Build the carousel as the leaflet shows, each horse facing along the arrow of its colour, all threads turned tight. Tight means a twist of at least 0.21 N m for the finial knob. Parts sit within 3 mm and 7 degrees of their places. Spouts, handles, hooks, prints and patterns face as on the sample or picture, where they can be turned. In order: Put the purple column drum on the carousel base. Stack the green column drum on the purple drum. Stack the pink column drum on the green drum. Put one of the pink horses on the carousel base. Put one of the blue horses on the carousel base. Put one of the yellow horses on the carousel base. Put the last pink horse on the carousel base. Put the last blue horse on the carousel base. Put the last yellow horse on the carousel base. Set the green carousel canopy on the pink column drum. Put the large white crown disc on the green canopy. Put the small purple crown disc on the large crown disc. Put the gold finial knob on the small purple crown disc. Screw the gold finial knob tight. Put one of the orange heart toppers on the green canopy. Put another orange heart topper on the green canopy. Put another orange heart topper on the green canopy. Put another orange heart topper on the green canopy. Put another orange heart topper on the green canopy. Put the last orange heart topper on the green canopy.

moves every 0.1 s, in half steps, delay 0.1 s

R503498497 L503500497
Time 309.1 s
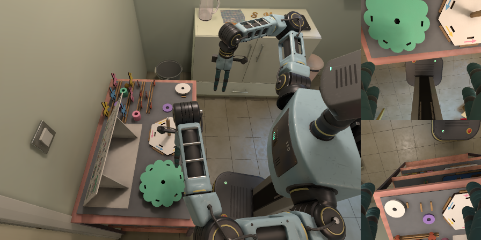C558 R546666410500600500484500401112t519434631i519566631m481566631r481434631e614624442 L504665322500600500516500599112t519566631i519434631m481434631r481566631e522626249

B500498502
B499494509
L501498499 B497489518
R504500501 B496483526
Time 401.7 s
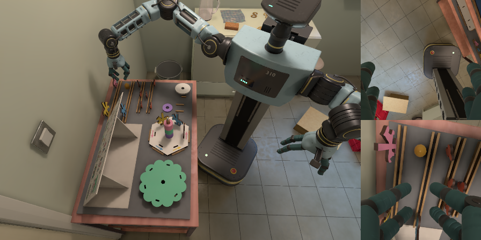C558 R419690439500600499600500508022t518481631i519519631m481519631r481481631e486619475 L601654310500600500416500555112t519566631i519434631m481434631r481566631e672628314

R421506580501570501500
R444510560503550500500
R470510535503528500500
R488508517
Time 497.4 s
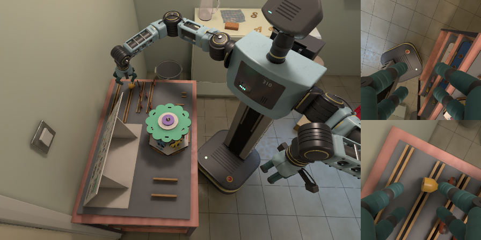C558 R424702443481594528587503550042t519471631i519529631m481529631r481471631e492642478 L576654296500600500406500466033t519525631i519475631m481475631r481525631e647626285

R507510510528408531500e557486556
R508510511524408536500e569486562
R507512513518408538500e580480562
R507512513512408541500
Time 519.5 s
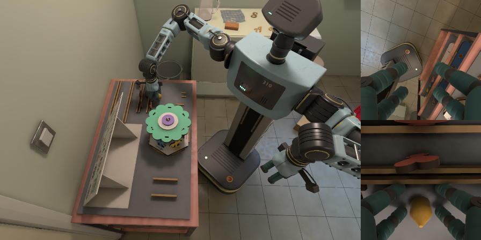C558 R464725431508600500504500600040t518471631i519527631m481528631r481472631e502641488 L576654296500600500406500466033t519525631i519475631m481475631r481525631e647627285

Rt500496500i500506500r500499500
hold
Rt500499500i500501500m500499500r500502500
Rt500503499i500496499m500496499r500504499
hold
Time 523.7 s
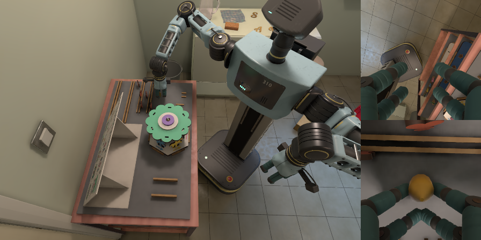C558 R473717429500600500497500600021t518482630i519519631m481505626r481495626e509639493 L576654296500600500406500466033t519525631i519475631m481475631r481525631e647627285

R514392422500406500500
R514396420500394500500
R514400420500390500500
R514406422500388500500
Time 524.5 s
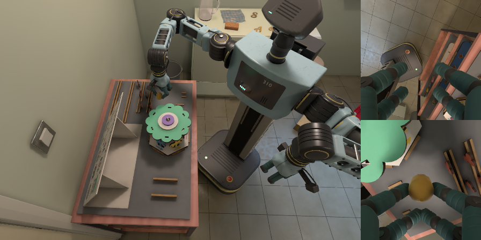C558 R477687405500600501409500540021t518482630i519519631m481505626r481495626e494640480 L576654296500600500406500466033t519525631i519475631m481475631r481525631e647627285

R512462429500388500500e450496432 Le500500500
R512472429500388500500
R512478429500388500500
R512480429500388500500
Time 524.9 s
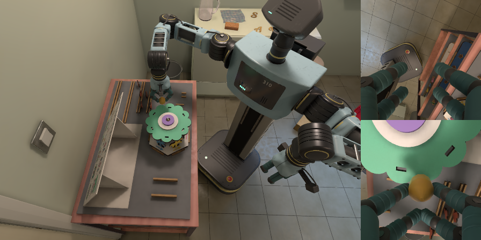C558 R478681393500600500402500479021t518482630i519519631m481505626r481495626e485640469 L576654296500600500406500466033t519525631i519475631m481475631r481525631e647627285

R514482428500388500500
R514482425499390499500
R514482422499390499500e474490419
R515484421500394500500e477490416
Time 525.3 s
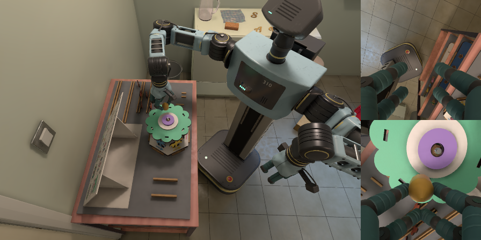C558 R480678381500600500433500426021t518482630i519519631m481505626r481495626e479640457 L576654296500600500406500466033t519525631i519475631m481475631r481525631e647627285

R514488422500402500500
R512500435500422500500
R509510452499444501500
R507512473499468501500
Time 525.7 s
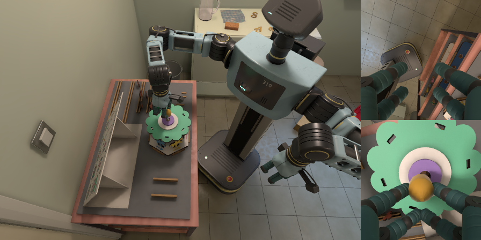C558 R482677369500600501479501402021t518482630i519519631m481505626r481495626e476638444 L576654296500600500406500466033t519525631i519475631m481475631r481525631e647627285

hold
hold
hold
hold
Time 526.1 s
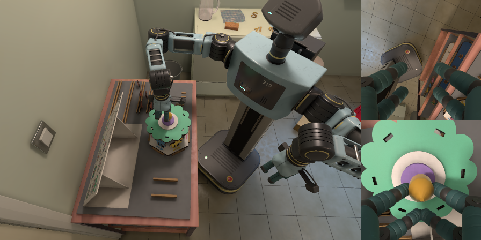C558 R482678367499600500488500401021t518482630i519519631m481505626r481495626e476639441 L576654296500600500406500466033t519525631i519475631m481475631r481525631e647627285

hold
hold
R500500503
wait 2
R499500504499500499500
R497504506
R497508508496500499500
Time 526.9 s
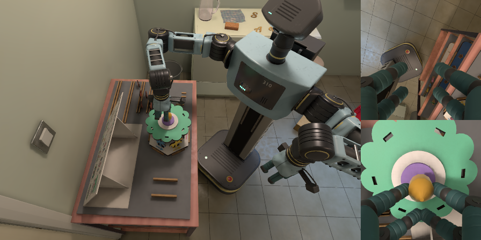C558 R482678367500600500488500401021t518482630i519519631m481505626r481495626e476639441 L576654296500600500406500466033t519525631i519475631m481475631r481525631e647627285

R497510508
R497510508496500499500
R497510508497500500500
R499512507497500500500
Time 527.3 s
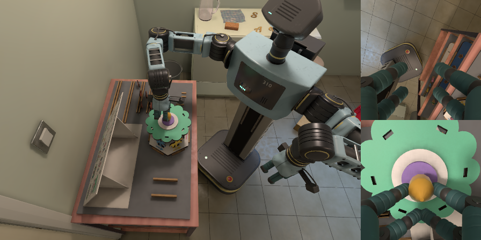C558 R481680368500600498488498401021t518482630i519519631m481505626r481495626e476640443 L576654296500600500406500466033t519525631i519475631m481475631r481525631e647627285

R500512503
R501514501
R501512501
R501510501
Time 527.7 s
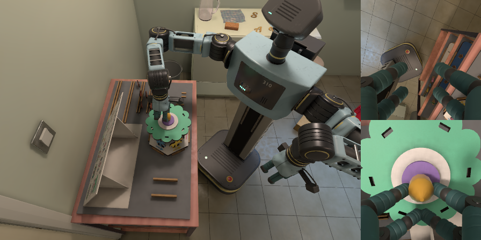C558 R481682368500600497488497401021t518482630i519519631m481505626r481495626e476641445 L576654296500600500406500466033t519525631i519475631m481475631r481525631e647627285

hold
hold
hold
R503500509500542500500t501522491i499465480m500480488r500520487
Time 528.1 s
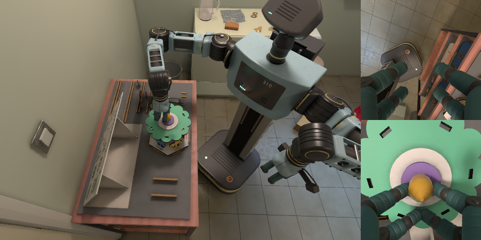C558 R481683368500600497488497401021t518482630i519519631m481505626r481495626e476641445 L576654296500600500406500466033t519525631i519475631m481475631r481525631e647627285

R505500514500584500500t501517494i499471486m500486493r500514492
R508500520500618500500t500514495i499475489m500491495r500509495
R514500520500632500500t500512496i499479491m500494497r500506497
R517500517500636500500t500510497i499482493m500496498r500503498e503496509
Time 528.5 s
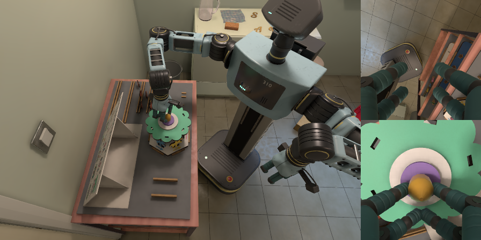C558 R481683370499600497455497411022t519481630i519519631m481506627r481495626e476641447 L576654296500600500406500466033t519525631i519475631m481475631r481525631e647627285

R520500514500638500500t500509498i499484494m500498499r500502499e501494504
R521502510500638500500t500508498i499485495m500499500r500501500e500494500
R523502506500638500500i499486495r500501500e499498496
R523502500500638500500t500508498i499487496m500499500e499494490
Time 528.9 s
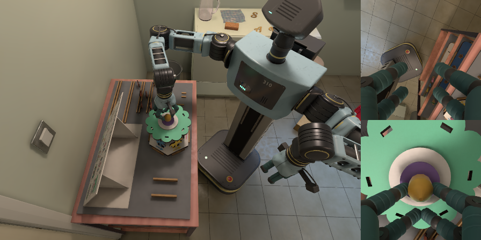C558 R484683372498600498406497466023t518480630i519519631m481507627r481494627e477641448 L576654296500600500406500466033t519525631i519475631m481475631r481525631e647627285

R523500497500638500500m500499500r500501500e496498487
R521500493500638500500i500488496m500501500r500499500e497496480
R517502489500638500500t500507499i500489497
R514502486500638500500i500490497m500502501r500499501
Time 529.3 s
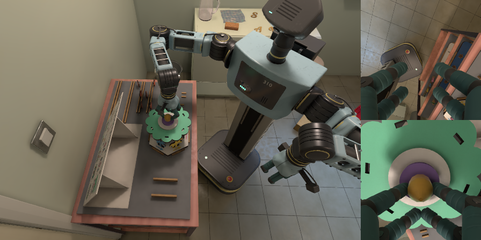C558 R488683372497600500409498541023t518480631i519519631m481508628r481493628e476640446 L576654296500600500406500466033t519525631i519475631m481475631r481525631e647627285

R512500483500638500500t500506499r500499501
R509502480500638500500r500498501
R504502479500638500500t501506499i499492498m500502501r500497501
R500502480500638500500t501505499i499494498m500504501r500496501
